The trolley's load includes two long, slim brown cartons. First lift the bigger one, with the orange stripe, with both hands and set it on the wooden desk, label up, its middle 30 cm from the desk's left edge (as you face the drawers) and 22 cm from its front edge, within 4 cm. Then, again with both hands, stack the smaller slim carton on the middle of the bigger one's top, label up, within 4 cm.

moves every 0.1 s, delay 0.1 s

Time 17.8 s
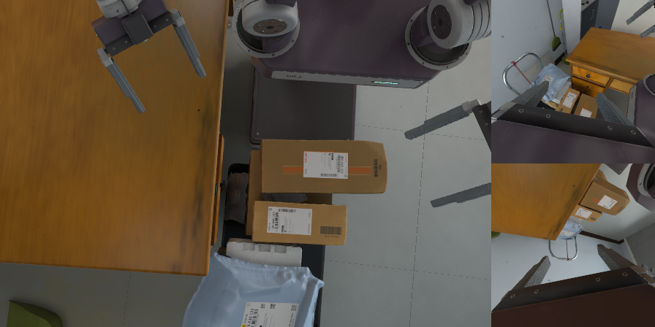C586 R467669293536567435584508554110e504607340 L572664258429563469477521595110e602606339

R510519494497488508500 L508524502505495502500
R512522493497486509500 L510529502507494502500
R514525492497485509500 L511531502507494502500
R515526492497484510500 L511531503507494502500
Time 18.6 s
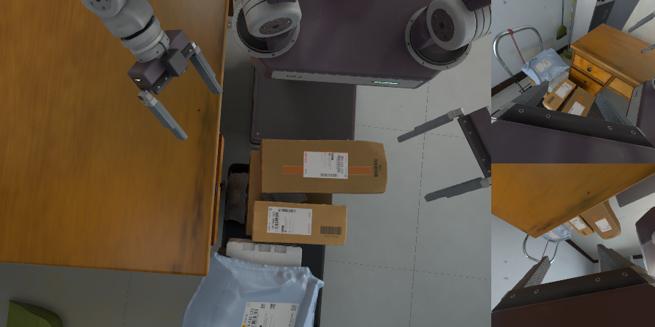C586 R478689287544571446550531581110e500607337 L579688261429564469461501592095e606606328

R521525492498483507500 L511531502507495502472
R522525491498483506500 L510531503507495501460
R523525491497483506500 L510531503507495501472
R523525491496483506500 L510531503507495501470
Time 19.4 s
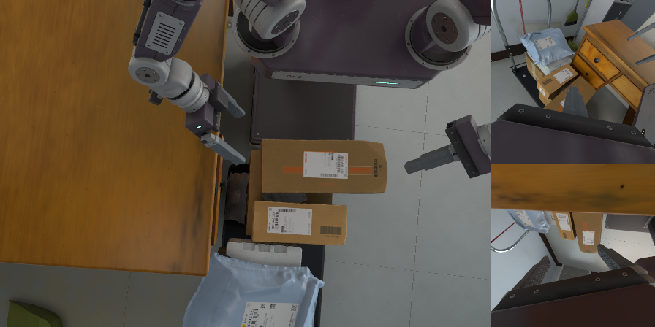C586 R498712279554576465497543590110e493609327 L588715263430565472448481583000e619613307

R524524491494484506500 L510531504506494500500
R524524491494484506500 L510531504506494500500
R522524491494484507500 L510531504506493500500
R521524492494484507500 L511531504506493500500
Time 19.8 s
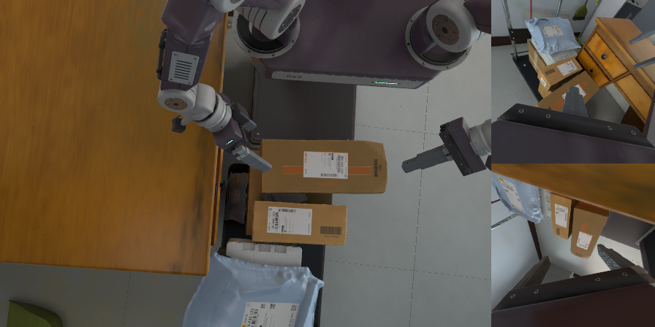C586 R508723275555579472471549582110e490612318 L592729264431567471442473577000e628620298

R520524493493485507500 L510531504506493499500
R518524493493485508500 L510531504506492499500
R515524493493485508500 L510531505506492499500
R513524493493485509500 L511531505506492499500
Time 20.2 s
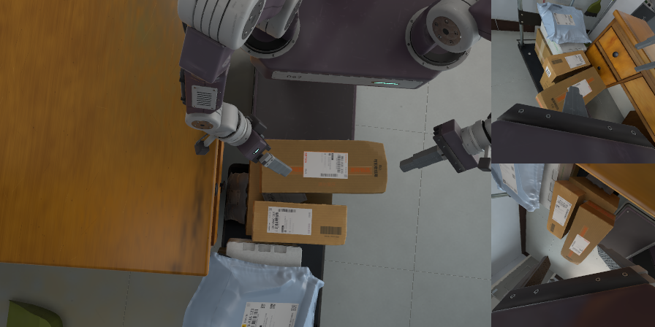C586 R516733272552583478447551568110e491617307 L596742266435569470434466567000e637630291

R511525494492485509500 L511531505506492499500
R509525494492485508500 L510531505506492499500
R507525495492486508500 L510531505506492499500
R505526495492486508500 L510531505506491499500
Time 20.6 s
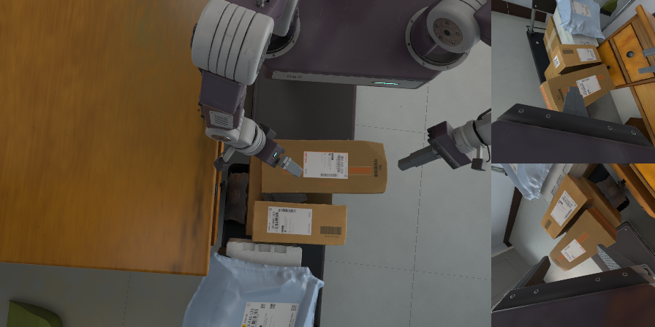C586 R521744269546587480428549549110e494623297 L600756267438572469427461556000e644642286

R503526496492486508500 L510531505505491499500
R501526496492486507500 L509531505505492500500
R498527497492486507500 L509531504505493500500
R497530498491486507500 L508531504505493499500
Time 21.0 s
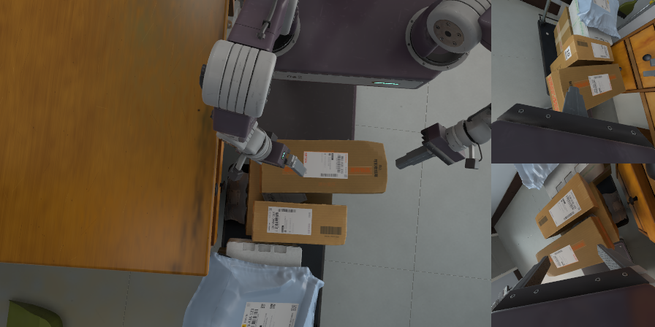C586 R523756267541589480415545527110e496631287 L604769269442574467421457543000e651654284

R496530499492487506500 L506528504504494499500
R496528499494489504500 L504523503503495499500
R496522499496493503500 L503516502
R498515499498496502500 L501509501
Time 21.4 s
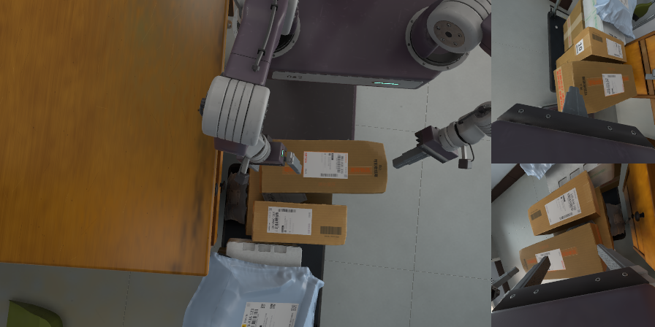C586 R521769267538590478409540507110e495643279 L607781270445576467418455535000e654666284

R499508500 L501504500
R499503501 L500501501500499500500
hold
R500499501499500500500
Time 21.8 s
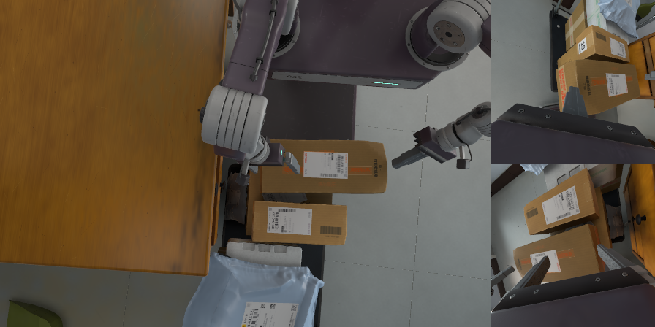C586 R521772266537590478408539504110e494647277 L607783271445577467417455534000e655669284

L500499500
hold
R499501501 L500501500
R500505501 L500506502
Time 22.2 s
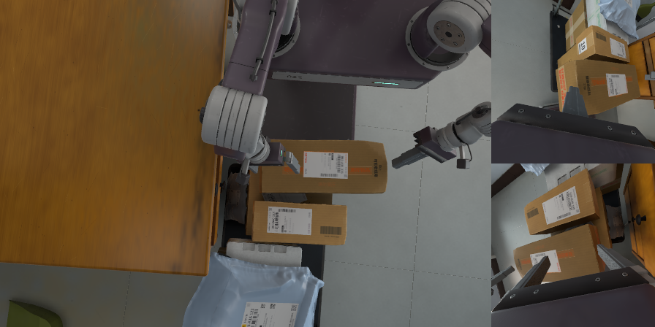C586 R521772266537590478408539504110e494647277 L607783270445577467417455534000e655669284

R501511502 L500511503
R501518502 L500518502
R500522501 L500522501
R500522500 L500521500
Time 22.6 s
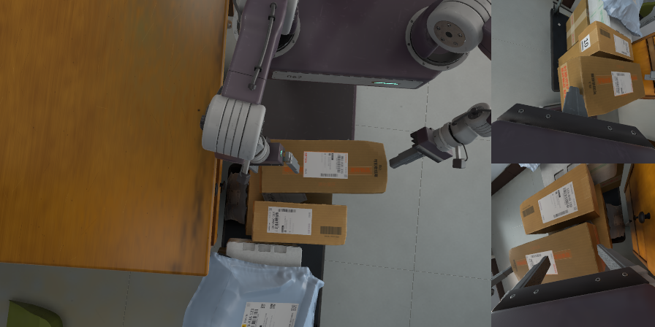C586 R521778267537590478408539504110e494652275 L607789271445576467417455534000e656674284

R501517500 L499517500
R503510501 L496510501500500499500
R506505501 L493505501
R507502501 L492501501
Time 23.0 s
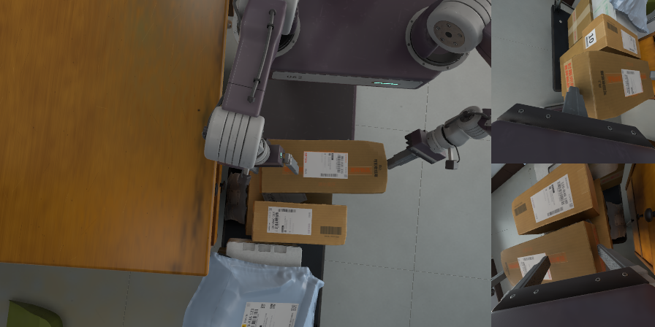C586 R522785267538590478408539504110e494660272 L606795271445577467417455534000e655681283

R507500501 L493500500
R507499501 L493499501
R507498501 L492498501
R506495501 L492495501
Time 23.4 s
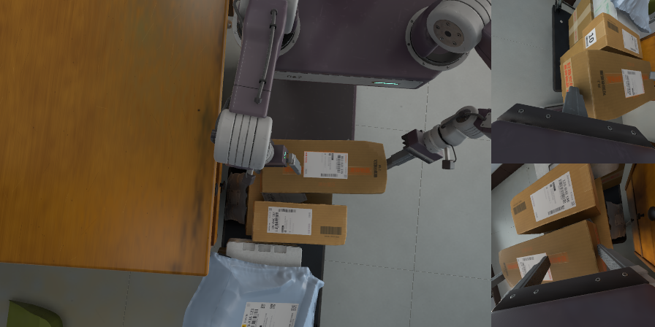C586 R524785267535591478407537504110e497661271 L605796271447577466416457533000e654682282

R506489501 L493490502
R506482501 L493482503
R506476501 L493475503
R506470500 L494469502
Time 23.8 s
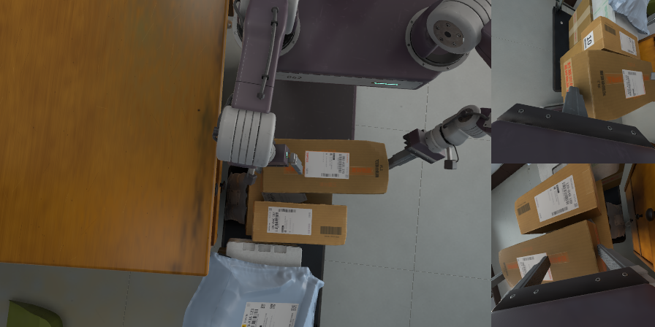C586 R524780267535591478407537504110e498657272 L605791271447578466416457532000e653678281

R506468500 L494468502
R506479501 L494479502
L493491502
hold
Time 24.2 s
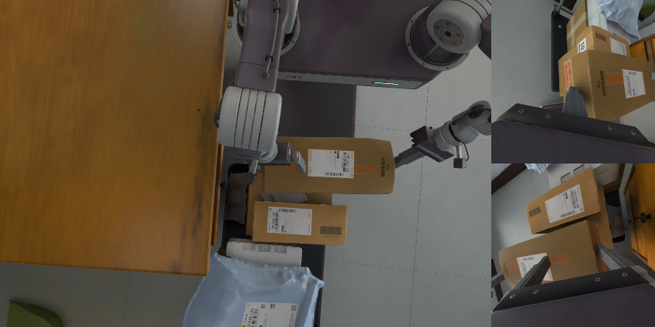C586 R525771267535591478407537504110e500645277 L605782271447578466416457532000e653667282

hold
hold
R505494501 L493493503
R506488501 L494488503
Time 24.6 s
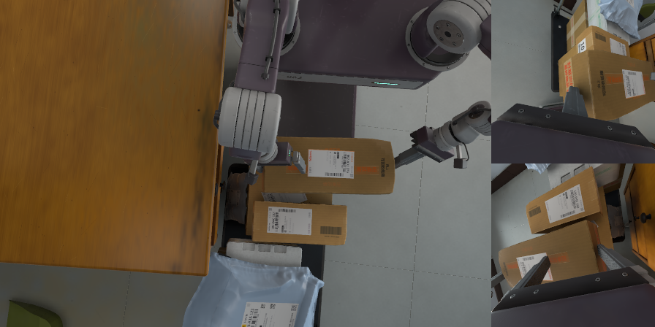C586 R525771267535591478407537504110e500645277 L605782270447578466416457532000e653667282

R506479500 L495479502
R507472500 L495472501
R507466499 L495465500
R507463499 L495462500
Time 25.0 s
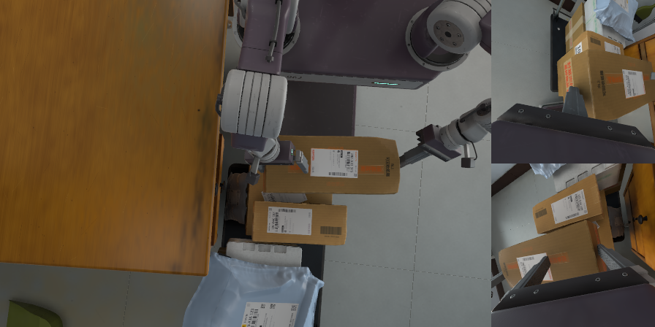C586 R525762266535591478407537504110e501638281 L606773270447578466416457532000e652659283

R508464498 L495464500
R508468498 L495468500
R507472497 L495471499
R506474497 L494473499
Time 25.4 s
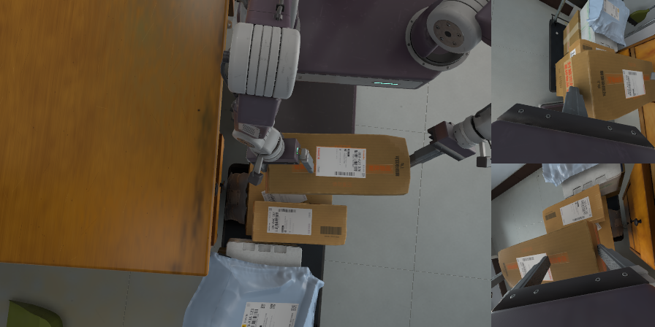C586 R526748265535591478407536504110e504625292 L607759269447578467416457532000e648644288

R506475498 L494475499
R506475498 L494476499
R506476498 L494476499
R506476498 L493476499
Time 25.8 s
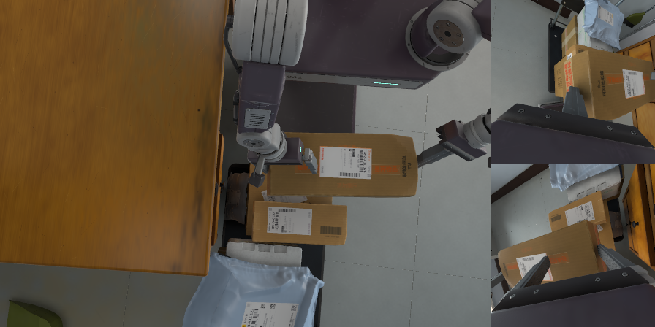C586 R527739264535591478407536504110e505618301 L607750268447578467416457532000e643634292

R506475498 L493475498
R506474498 L493474498
R506472498 L493472499
R506470498 L493471499
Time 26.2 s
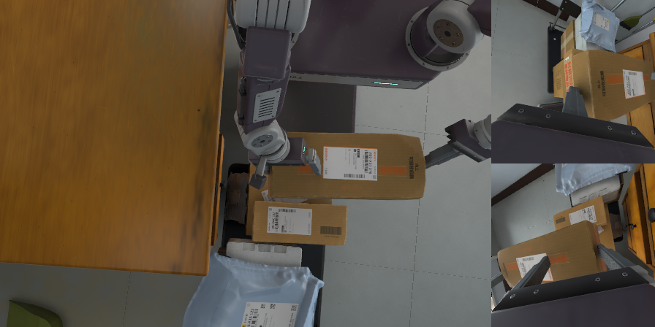C586 R527729263535591478407536504110e507613309 L608740267448578466415457532000e637625297

R506467498 L493467499
R505464499 L493464499
R504460499 L491460498499502503500
R502458499500501497500 L490458498
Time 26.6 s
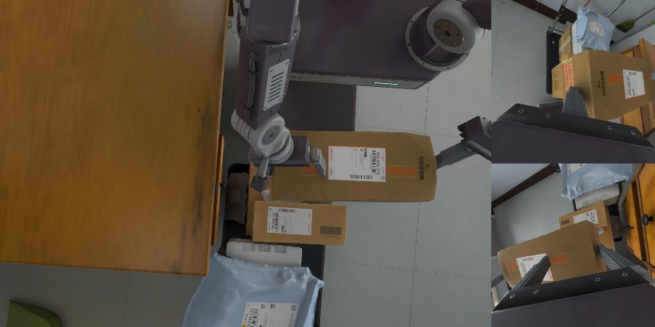C586 R527716261535591478407536504110e508609320 L608727265448578466415457532000e628616306

R499458501 L487458499500503503500
R495458503500502497500 L483458499500504502500
R487458504500503496500 L475458497499505502500
R479460506500504496500 L467460496499506503500
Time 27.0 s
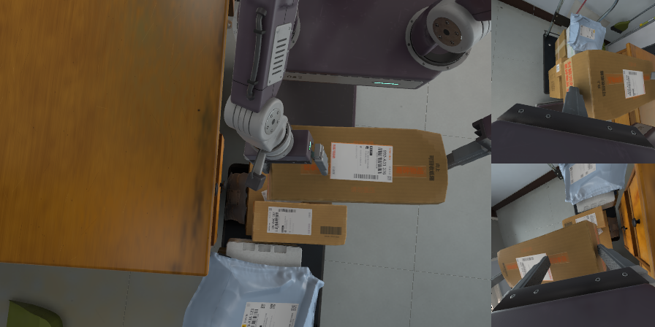C586 R524699262534591477407536506110e509607332 L605710264447578468416458534000e616609317

R469467510500506497500 L456466496500507503500
R461475513500507497500 L449474496500508503500
R456484515500508497500 L443482497499509503500
R454490515500508497500 L441488497499509503500
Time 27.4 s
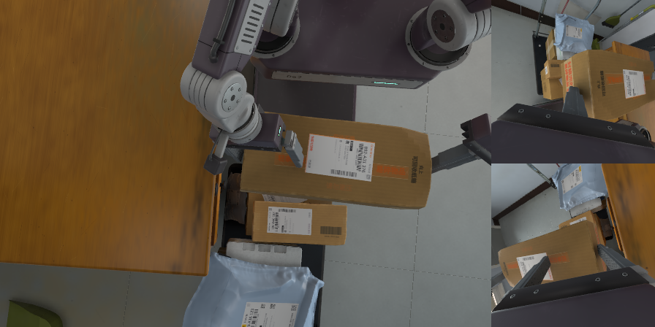C586 R507687266532591474408537514110e510606339 L588698261445579473419457541000e607607326

R454495516500508497500 L440493497499510503500
R454497516500509497500 L440495497499510503500
R455499516500509497500 L440497497500509503500
R455500515500508498500 L440498498500509504500
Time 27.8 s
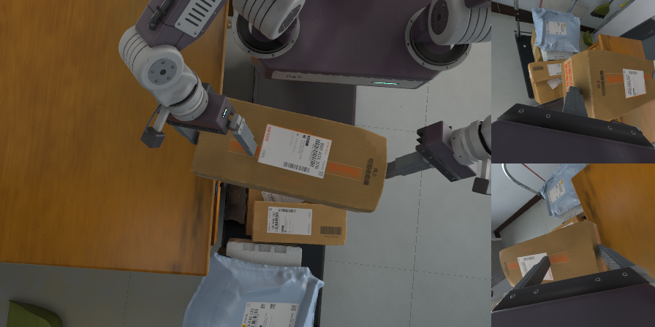C586 R486685273530591470410537524110e509606338 L565697259442579479425458551000e604607326

R456501515500508498500 L440498498500509504500
R457501515500508497500 L441498498500509503500
R458501515500508497500 L441498498500509503500
R458501515500509497500 L441498498500509503500
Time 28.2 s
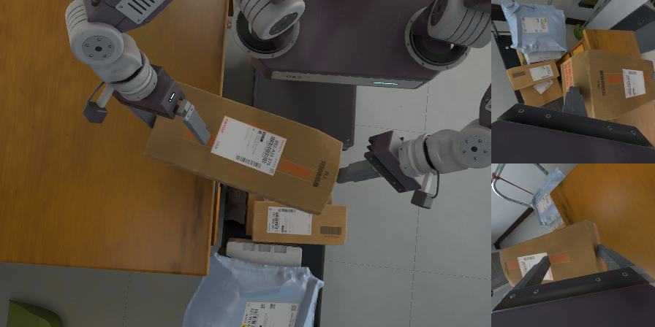C586 R465686280526591467414537534110e501607334 L542698257440579486431457558000e599608318

R459501514500509498500 L441498499500509503500
R460500514500508498500 L442498499500509503500
R460500513499508498500 L442498499500509503500
R460500513499508497500 L442498499500509503500
